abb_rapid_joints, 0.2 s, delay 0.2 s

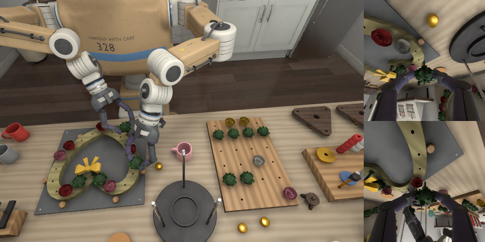R joints 114 8 -106 113 -55 -16 64, 421 7 120, 43 36 -83, -64 76 0, 31, tips 0 -22 145, 0 25 146. L joints 99 16 -91 78 -60 -8 21, 565 58 120, 43 -36 -83, 64 77 0, 30, tips 0 24 145, 0 -23 146. Torso joints 408. Base. Camera 834 179 655, -62 5 -79, 10 100 -1
T_ROB_R: MoveAbsJ [114.2,8.1,-105.5,112.5,-55.5,-16.3,63.8], vmax, fine, tool0;
T_ROB_R: g_MoveTo 30.7;
T_ROB_R: Set_thumb [0.0,-22.5,145.2];
T_ROB_R: Set_index [0.0,24.8,145.9];
T_ROB_L: MoveAbsJ [98.6,16.0,-90.8,77.8,-59.9,-8.1,21.2], vmax, fine, tool0;
T_ROB_L: g_MoveTo 30.1;
T_ROB_L: Set_thumb [0.0,23.5,144.8];
T_ROB_L: Set_index [0.0,-23.2,145.9];
Set_torso [407.5];
Set_base [0.0,0.0,0.0];

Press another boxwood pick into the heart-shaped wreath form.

T_ROB_R: MoveAbsJ [113.7,8.6,-105.9,112.3,-55.0,-16.5,62.9], vmax, fine, tool0;
T_ROB_R: g_MoveTo 16.1;
T_ROB_R: Set_thumb [0.0,7.2,130.9];
T_ROB_R: Set_index [0.0,-19.7,121.6];
T_ROB_L: MoveAbsJ [98.6,14.1,-91.1,75.2,-59.6,-7.6,20.6], vmax, fine, tool0;
T_ROB_L: g_MoveTo 15.5;
T_ROB_L: Set_thumb [0.0,-6.3,130.5];
T_ROB_L: Set_index [0.0,20.2,121.6];
Set_base [0.0,0.3,0.0];
